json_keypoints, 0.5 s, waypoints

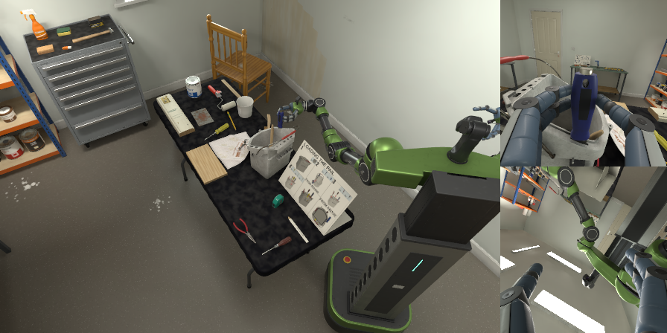R 423 -248 524, -48 87 -6, -71 -44 -55, 122, tips 0 -70 145, 12 69 147, -12 69 146. L 567 662 299, -75 66 0, 66 75 -1, 31, tips 0 25 145, 12 -24 146, -12 -24 146. Base. Camera -866 573 1565, 63 12 -77, 18 -98 -1
{"right": {"points": [481.2, -353.1, 531.6, 473.4, -217.5, 563.1, 372.6, -279.4, 484.4], "thumb": [0.0, -70.1, 145.0], "index": [11.5, 68.9, 146.7], "middle": [-11.5, 69.3, 146.3]}, "left": {"points": [658.0, 583.4, 299.0, 584.2, 681.4, 298.9, 550.7, 642.9, 299.3], "thumb": [0.0, 24.6, 145.3], "index": [11.5, -23.7, 146.1], "middle": [-11.5, -23.6, 146.1]}, "base": [0.0, 0.0, 0.000]}

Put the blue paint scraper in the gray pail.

{"right": {"points": [480.3, -353.7, 532.3, 473.5, -217.8, 562.7, 372.3, -279.4, 484.8], "index": [11.5, 68.4, 146.7]}, "left": {"points": [659.1, 584.6, 299.3, 586.1, 684.2, 299.3, 548.8, 640.0, 299.7], "thumb": [0.0, 29.0, 145.6], "index": [11.5, -27.5, 146.2], "middle": [-11.5, -27.4, 146.4]}, "base": [0.0, -0.1, -0.001]}
